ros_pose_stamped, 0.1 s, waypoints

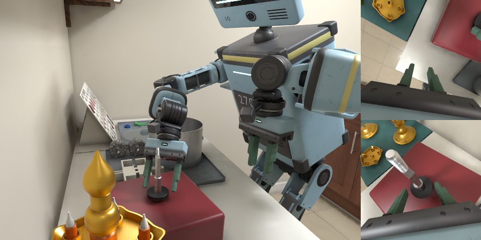R 542 178 901, 36 49 -80, 80 -60 -1, 68. L 351 332 1001, 1 -1 -100, 18 -98 1, 34. Base. Camera 731 752 1261, -38 -88 -28, -92 39 2
right_pose: {position: {x: 0.5422, y: 0.1778, z: 0.9006}, orientation: {x: -0.848, y: -0.423, z: -0.283, w: 0.147}}
right_gripper: {position: 0.0680}
left_pose: {position: {x: 0.3508, y: 0.3320, z: 1.0015}, orientation: {x: 0.996, y: 0.091, z: 0.003, w: 0.003}}
left_gripper: {position: 0.0343}
base: {forward: 0.0000, left: 0.0000, turn_left: 0.000}

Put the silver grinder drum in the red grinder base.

right_pose: {position: {x: 0.5179, y: 0.1355, z: 0.9263}, orientation: {x: -0.848, y: -0.423, z: -0.283, w: 0.147}}
left_pose: {position: {x: 0.3511, y: 0.3268, z: 1.0014}, orientation: {x: 0.996, y: 0.088, z: 0.004, w: 0.001}}
base: {forward: 0.0003, left: 0.0002, turn_left: 0.001}
